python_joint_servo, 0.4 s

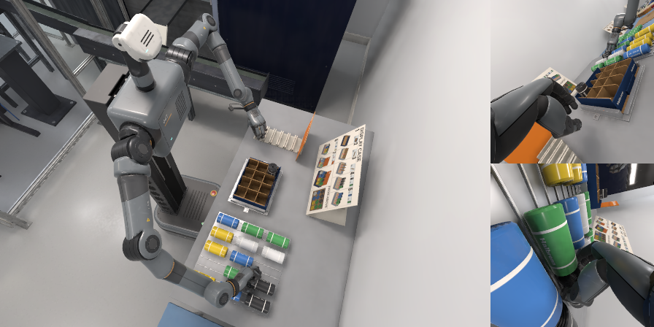R joints 35 68 -90 61 22 38 -9, 568 -444 28, 65 -7 -76, 10 99 -1, 41, tips 17 18 123, 26 75 125, 6 76 124, -13 41 64. L joints -10 85 -33 129 111 1 -54, 414 227 129, 30 -29 -91, -65 63 -42, 20, tips 17 -29 123, 25 -65 124, 6 -65 124, -13 -40 66. Torso joints 806. Base. Camera 535 -560 1275, -11 47 -88, 97 26 2
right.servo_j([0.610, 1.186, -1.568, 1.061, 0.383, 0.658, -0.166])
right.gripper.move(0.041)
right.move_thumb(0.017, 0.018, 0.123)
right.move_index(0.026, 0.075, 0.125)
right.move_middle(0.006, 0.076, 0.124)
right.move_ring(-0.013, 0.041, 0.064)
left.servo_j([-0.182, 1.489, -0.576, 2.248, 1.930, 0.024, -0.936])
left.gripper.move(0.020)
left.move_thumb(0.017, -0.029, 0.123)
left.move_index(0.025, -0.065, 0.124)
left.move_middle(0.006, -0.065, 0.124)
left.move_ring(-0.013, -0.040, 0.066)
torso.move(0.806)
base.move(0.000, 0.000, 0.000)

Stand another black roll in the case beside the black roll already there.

right.servo_j([0.597, 1.261, -1.524, 1.162, 0.395, 0.650, -0.157])
right.gripper.move(0.025)
right.move_thumb(0.020, 0.051, 0.114)
right.move_index(0.025, 0.058, 0.121)
right.move_middle(0.006, 0.059, 0.119)
right.move_ring(-0.013, 0.041, 0.060)
left.servo_j([-0.186, 1.489, -0.572, 2.250, 1.929, 0.024, -0.936])
left.move_ring(-0.013, -0.041, 0.066)
